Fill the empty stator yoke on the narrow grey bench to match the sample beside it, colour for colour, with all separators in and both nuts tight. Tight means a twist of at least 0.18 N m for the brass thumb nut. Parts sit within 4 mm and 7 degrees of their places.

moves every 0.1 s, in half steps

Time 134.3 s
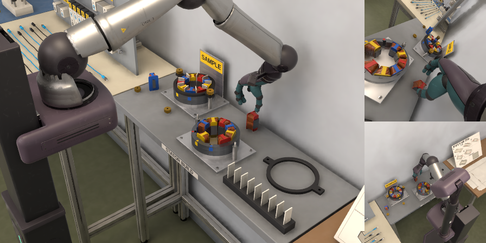C536 R555709563505600504437501578049t515514624i523579626m506579625r490540566l478539560e506601529

R524552533
R511540512503510497500
R501524501
hold
hold
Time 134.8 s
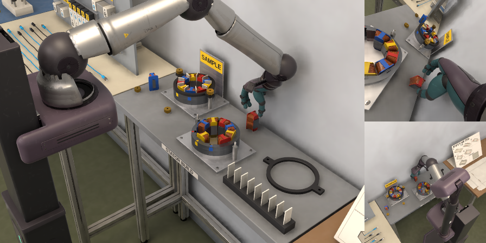C536 R558717567507600505445500584049t515514624i523579626m506579625r490540566l478539560e508608529

hold
hold
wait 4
R499508501500498500500
R500520503
R500528503500496500500
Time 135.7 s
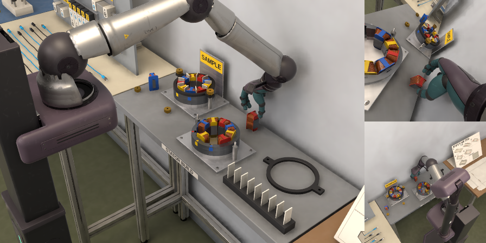C536 R558718568507600505445500583049t515514624i523579626m506579625r490540566l478539560e508609529

R500530503
R500520500
hold
hold
hold
Rt500505500i500495500m500495500
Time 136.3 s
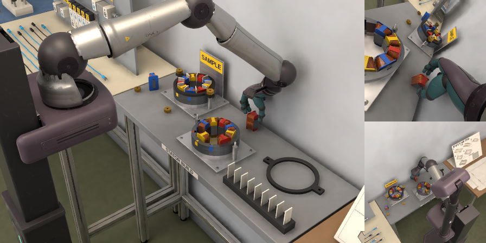C536 R559722568507600505444500583049t515514624i523579626m506579625r490540566l478539560e509613530

hold
Rt500505500i500495500m500495500
Rt500504500i500494500m500495500
Rt500504500i500494500m500495500
Rt500504500i500494500m500495500
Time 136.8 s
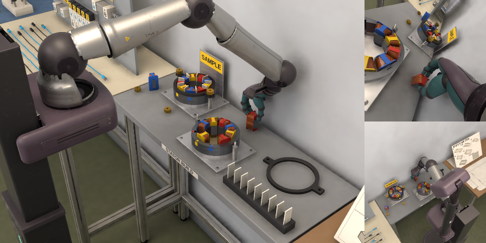C536 R559722568507600505444500583033t515522624i523569626m506570625r490540566l478539560e509613530

Rt500504500i500494500m500495500
Rt500504500i500494500m500495500
Rt500504500i500494500m500495500
Rt499505500i500499500m500495500
Rt499500500m500495500
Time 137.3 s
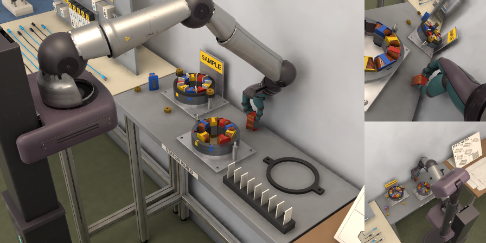C536 R559722568507600505444500583023t515526625i524564626m506564626r490540566l478539560e509613530

Rt500505499i500495499m500498499
Rt501512497i499490497m500495497r500500498l501500498
R499500499t502520494i499488497m500492496r500500497
R499496499t502521493i498489496m499491496l501500497
R499482499t502521493i498489496m499490496r500500497l501500497
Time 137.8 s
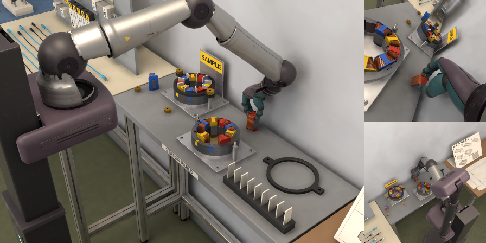C536 R559723568507600505444500583020t515527624i524562626m506563625r490540563l479539557e509613530

R499460499t502520494i498488496r500500497
R500428500r500500497l500500498
R497400500500498500500r500500497l500500498e487432494
R491386495500496500500
R478386488500488500500t502521494m500491496r500501497l500501498
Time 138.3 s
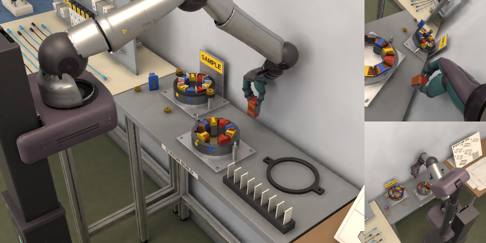C536 R558705568507600505442500582020t515527624i524562626m506562625r490540559l479539554e506602529

R445416472499470501500
R408452455499450501500
R382482440499434501500r499501499l500501498
R373492435499428501500e468446506
R369496433499426501500e465448506
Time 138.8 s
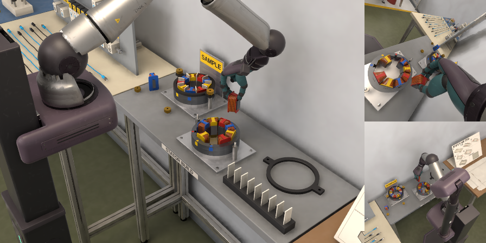C536 R538697558505600507415501553020t515527624i524562626m507563625r490541557l478541551e499586530

R369498433499426501500t503521494r500501499l500501499e464450508
R376504437500428503500
R389510444501436501500e464470522
R421522459501454501500e473492533
R455530476500474500500
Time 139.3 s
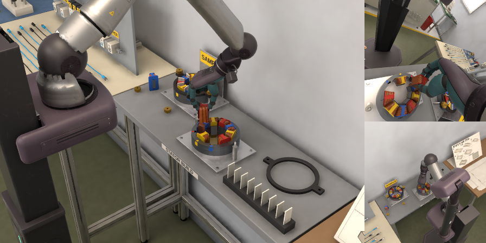C536 R516699547501600509401500512020t516527624i524562626m507563625r490542556l478542551e491577532

R481526488
hold
hold
hold
hold
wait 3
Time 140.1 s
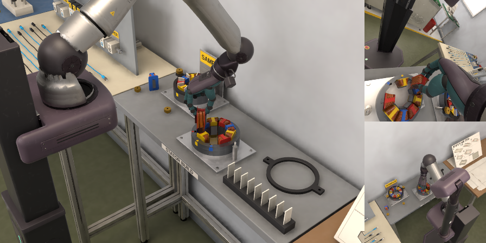C536 R514702546501600509400500508020t516527624i524562626m507562625r490542556l478542551e491579535

hold
R497508497
R497518497
R497528497
R500532497
R497534497500500500500
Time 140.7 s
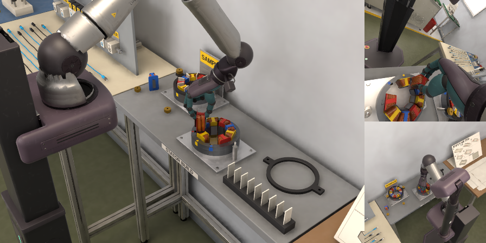C536 R513707546501600509400500508020t516527624i524562626m507562625r490542556l478542551e492582536

R497532497
R499528499
R499522499
R499514499
hold
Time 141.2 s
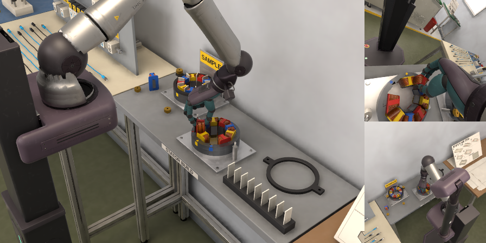C536 R513713546501600509400500508020t516527624i524562626m507562625r490542556l478542551e495587537

hold
hold
R499510499
R499524499
R499534499
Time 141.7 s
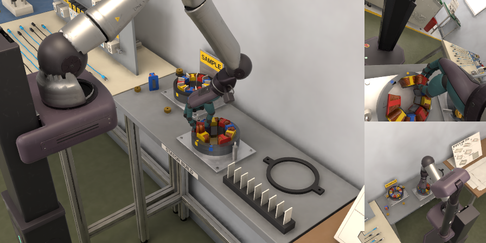C536 R513715546501600509400500508020t516527624i524562626m507562625r490542556l478542551e495588537

R500534497
R500524497
hold
hold
hold
Rt502511497i499494498m500496498r500501500
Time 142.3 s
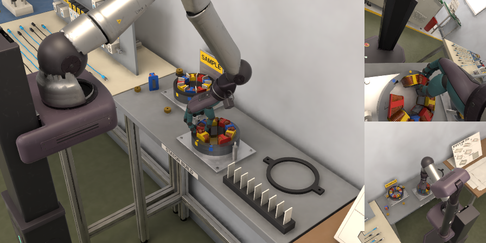C536 R513720546501600509400500508020t516527624i524562626m507562625r490542556l478542551e497592538

Rt500501500i500500501m500499500r500500499
Rt500498500i500502500m500502500r500499500
Rt500496500i500505500m500504500r500499500
Rt500491499i500514499m500512499r500499502l500499501
Rt500487499i501520499m500515500r500499503l500499503
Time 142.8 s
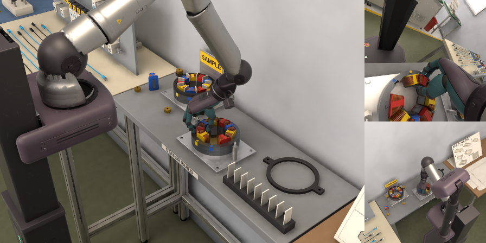C536 R513720546501600508400500508036t515519624i524570625m507571625r490541557l478541551e497592538

Rt500492500i500520499m500511500r500499507l501498506
Rt500498500i499513499l500499504
R499500499i499500500
Ri500494501r500500502l500500502
R499490499r500500502
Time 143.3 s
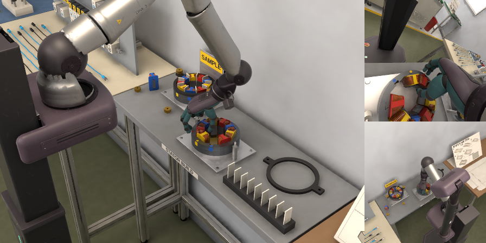C536 R513720546501600509400500508050t515515624i524581625m507579625r490540564l478540557e497592538

R499474499r500500502
R493450507500504500500r500500502l501500502
R486430525499510501500
R472430555497522503500e463448502
R455454589499534504500l500499501
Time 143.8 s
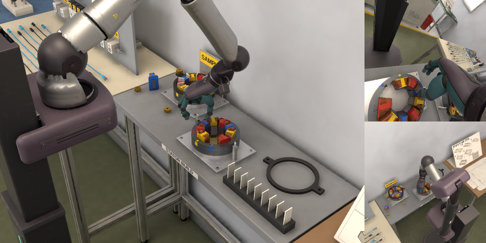C536 R510709552501600508401500516049t515515624i524579625m507579625r490540566l479540559e492584538

R444478613499544504500
R439494625497548503500
R438498629497550503500
R436498628497550503500
R436498628497552503500e465494533
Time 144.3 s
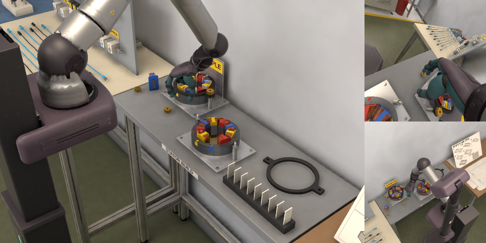C536 R499708576501600505411498546049t515515624i524579625m507579625r490540566l479539560e484581545

R436498628497552503500
R436498628497552503500
R436498628499550501500
R435498630499550501500
R438498629499550501500
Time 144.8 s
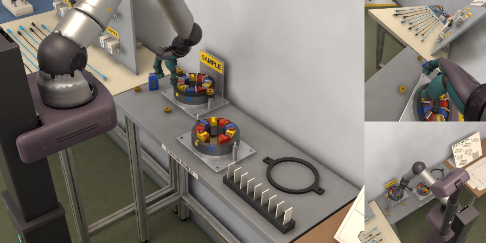C536 R484708607500600502438498578049t515515624i524579625m507579625r490540566l479539560e475581553

R438498629499552501500
R439498628499552499500e444512541
R441510619499548499500
R447528603499542499500
R463544574500530500500
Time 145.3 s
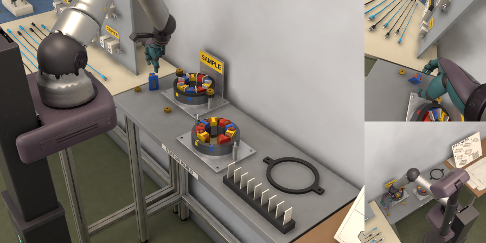C536 R472710633499600500468500595049t515515624i524579625m507579625r490540566l479539560e463584563

R480552541
R494542516501508499500
hold
R501508499
hold
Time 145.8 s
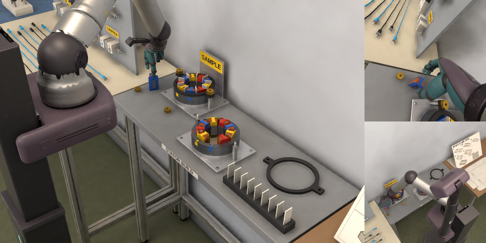C536 R470717637500600500474500596049t515515624i524579625m507579625r490540566l479539560e462591567

hold
hold
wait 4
R500508497
R500518500500498500500
R500528500
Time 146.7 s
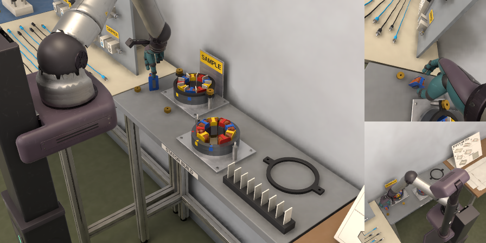C536 R470719637500600500473500596049t515515624i524579625m507579625r490540566l479539560e463593567

R500528500
R501520499
hold
R500500497
hold
hold
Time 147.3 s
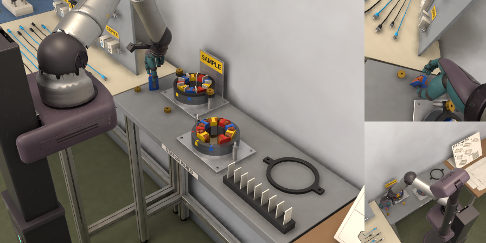C536 R470722637500600500473500596049t515515624i524579625m507579625r490540566l479539560e464596568

hold
Rt500505500i500495500m500495500
hold
Ri500495500
Rt500503500i500495500m500496500
Rt500503500i500495500m500496500
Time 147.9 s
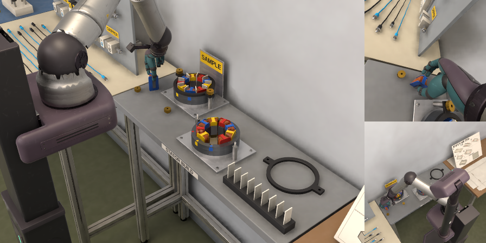C536 R470722637500600500473500596038t515520624i524573625m507573625r490540566l479539560e464596568

Rt500503500i500495500m500496500
Rt499503500i500495500m500496500
Rt499503500i500495500m500496500
Rt500504500i500495500m500496500
Rt500504500i500495500m500496500
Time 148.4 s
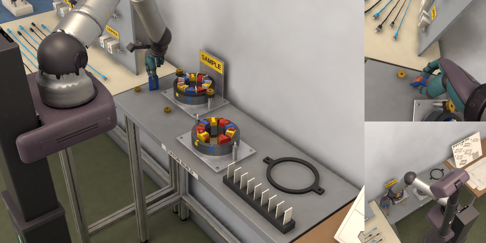C536 R470722637500600500473500596026t515525624i524565626m507566625r490540566l479539560e464596568

Rt500504500i499500500m500496500
Rt500501500m500496500
Ri500498499m499500500
Rt501508498i500493498m499497498r500500499l500500499
Rt501515496i499490498m499494497r500500497l501500497
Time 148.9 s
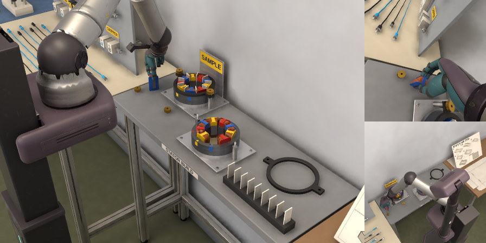C536 R470722637500600500473500596022t515527624i524563625m506564625r490540566l478539559e464596568

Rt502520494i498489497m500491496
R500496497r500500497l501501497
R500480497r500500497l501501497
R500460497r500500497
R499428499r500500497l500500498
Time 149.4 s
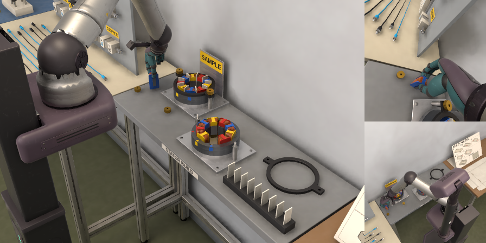C536 R471719637500600500473500596021t515528624i524563625m506563624r490540561l479540554e463594568

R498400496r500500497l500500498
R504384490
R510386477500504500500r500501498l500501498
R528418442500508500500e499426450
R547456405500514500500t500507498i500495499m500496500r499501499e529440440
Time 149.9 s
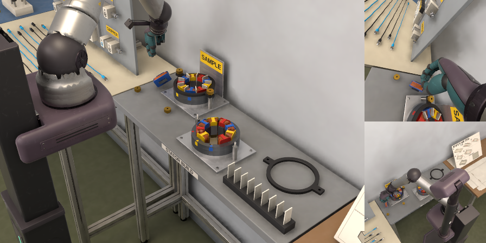C536 R473698632500600500475500597000t517544619i522554623m506556621r491541558l479541552e457577561

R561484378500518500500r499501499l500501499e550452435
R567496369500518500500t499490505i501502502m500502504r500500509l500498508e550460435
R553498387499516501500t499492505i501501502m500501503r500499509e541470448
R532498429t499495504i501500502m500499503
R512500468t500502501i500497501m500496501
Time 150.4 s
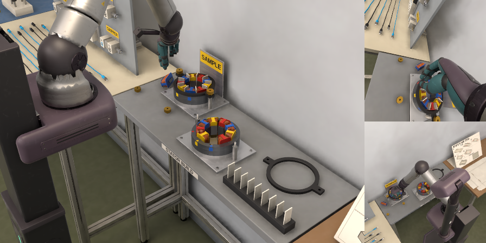C536 R484697610500600500486500599003t515537624i524555626m506555626r490540566l479539559e466569548

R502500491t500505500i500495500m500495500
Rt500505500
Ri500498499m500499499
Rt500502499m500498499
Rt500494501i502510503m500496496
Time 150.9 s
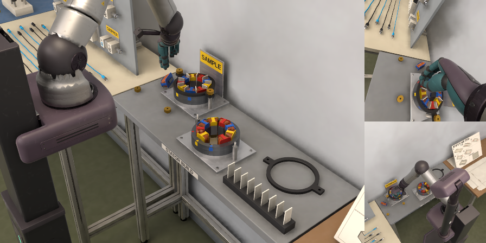C536 R484697610500600500486500599000t515541624i524552625m506551625r490540566l478539560e467569548

Rt500480503i500524504m498487481
Rt498459501i496540501m498488464
Rt501462499i492541496m500496460
Rt500466496i492531495m501504471
Rt501482496i494519495m502505486
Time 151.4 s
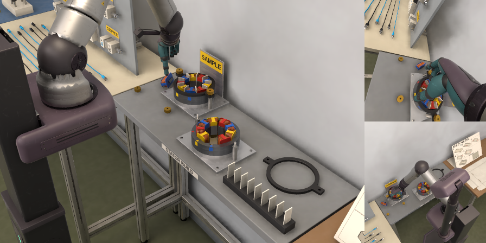C536 R484697610500600500486500599056t515497625i518597627m505541580r490540566l478539560e466569548

hold
Rt500497499m501501498
hold
hold
R499500510501490499500t500514502i500492502
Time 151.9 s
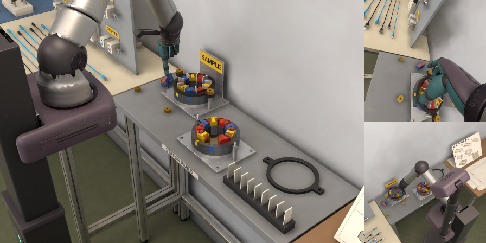C536 R484697610500600500486500599071t515488623i515605624m506543575r490540566l478539560e466569548

R499502526503478494500t500517502i500488502
R500508551504460490500t500515501i500487501
R500512572504442487500t500510500i500489500
R499514588502430483500t500510499i500490499
R497516594502426480500t500506500i500490500
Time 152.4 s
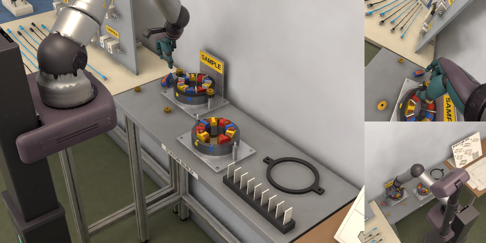C536 R485700624508600503451501587039t515510624i515585625m506543575r490540566l478539560e466576556

R498514595499424477500t500504500i500495500
R498516595497424479500t500504500i500495500
R499518596496424478500t500503500i500496500
R498526592493428478500t500503500
R498540577493440481500i500497500
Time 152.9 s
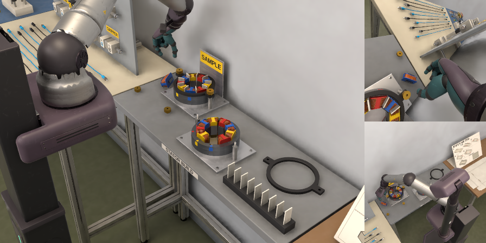C536 R485704645521598508414515548031t515515625i515578626m506543575r490540566l478539560e461596570

R499556558495454485500t500508499i500491499m500500498r500501498l500501498
R499566534498472490500t500501500i500501500m499500500r500501500l501500500
R498570517500486494500i500503500
R497564506m500500501r500500501l500500501
R499554501501498499500
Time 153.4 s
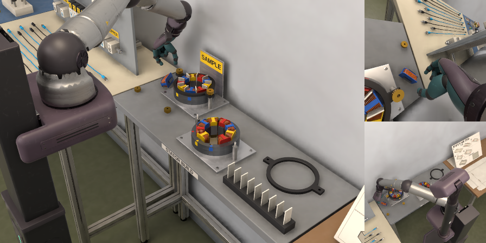C536 R485718652525596509408521533029t515516625i515578625m506543574r490541566l479539560e461617575

R500534497
hold
hold
R500498497
hold
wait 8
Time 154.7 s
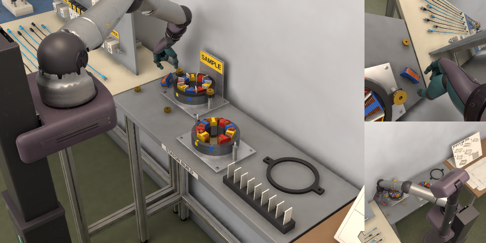C536 R485722652525596510408521532030t515516625i515578625m506543574r490541566l478539560e461621575

R498512496
R499526499
R499540499500502500500
R499544499
R500544497
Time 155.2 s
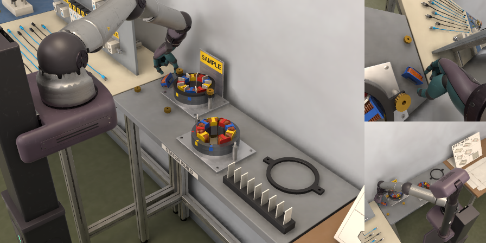C536 R485729652525596509408521533030t515516625i515578625m506543574r490541566l478539560e461627576

R498538496
R498524496
hold
hold
R500498497
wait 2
Rt500506500i500495500
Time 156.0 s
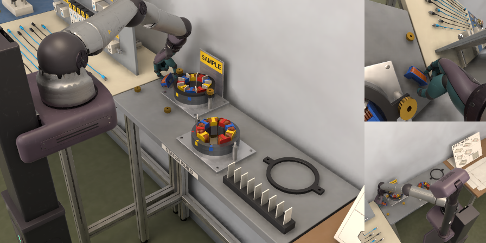C536 R485733652525596509408521533030t515516625i515578625m506543574r490541566l478539560e462632575

hold
Rt500506500i500495500
Rt500505500i500495500
Rt500504500i500495500
Rt500504500i500495500
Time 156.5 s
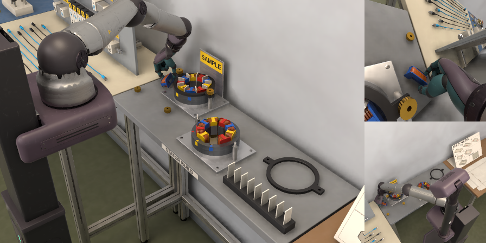C536 R485733652525596509408521533018t515524625i515570625m506543574r490541566l478539560e462632575

Rt500505500i500495500
Rt500505500i500495500
Rt500505500i500495500
Rt500501500i500499500
Rt500505498i500495498m500500499r500500499l501500499
Rt501508498i501493498m500500497r500500497l501500497
hold
